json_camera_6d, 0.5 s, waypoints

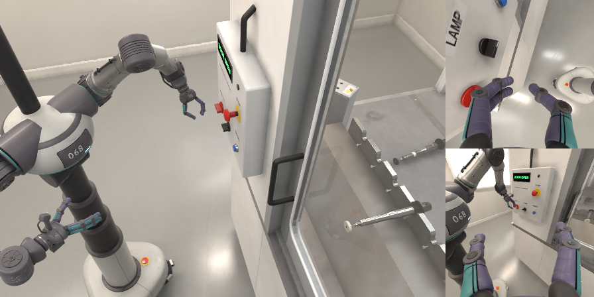R -322 140 867, 53 -55 65, 85 33 -42, 83, tips 0 -50 96, 8 49 97, -8 49 97. L -84 -116 1295, 44 78 44, -86 51 -5, 18, tips 0 17 95, 8 -13 95, -8 -13 95. Camera 2036, -2 -66 -75
{"right": {"position": [-0.322, 0.140, 0.867], "rotation": [-0.020, -0.770, -0.638, 0.847, 0.326, -0.419], "gripper": 0.083, "thumb": [0.000, -0.050, 0.096], "index": [0.008, 0.049, 0.097], "middle": [-0.008, 0.049, 0.097]}, "left": {"position": [-0.084, -0.116, 1.295], "rotation": [0.269, 0.354, -0.896, -0.857, 0.512, -0.055], "gripper": 0.018, "thumb": [0.000, 0.017, 0.095], "index": [0.008, -0.013, 0.095], "middle": [-0.008, -0.013, 0.095]}}

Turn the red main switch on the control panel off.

{"right": {"position": [-0.332, 0.145, 0.865], "rotation": [-0.020, -0.764, -0.645, 0.847, 0.329, -0.417], "gripper": 0.083, "thumb": [0.000, -0.050, 0.096], "index": [0.008, 0.049, 0.097], "middle": [-0.008, 0.049, 0.097]}, "left": {"position": [-0.069, -0.090, 1.302], "rotation": [0.422, 0.574, -0.702, -0.787, 0.616, 0.030], "gripper": 0.028, "thumb": [0.000, 0.020, 0.096], "index": [0.008, -0.019, 0.097], "middle": [-0.008, -0.019, 0.097]}}
